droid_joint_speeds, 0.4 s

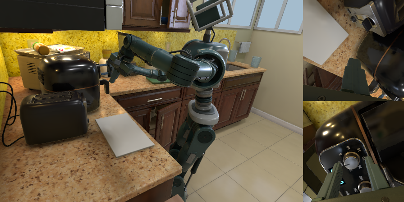R joints 41 21 -34 80 -92 23 -126, 668 -55 208, 71 71 1, -13 15 -98, 41. L joints 118 68 -103 119 -92 72 -56, 471 261 262, 47 -14 -87, 83 -28 49, 0. Torso joints 488. Base. Camera 215 1058 549, 7 -90 -42, -99 -11 8

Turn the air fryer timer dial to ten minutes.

[0.06, -0.09, -0.01, -0.13, 0.02, 0.00, -0.07, 0.63, 0.00, 0.00, 0.00, 0.00, 0.00, 0.00, 0.00, 1.00, 0.000, 0.000, 0.000, 0.000]
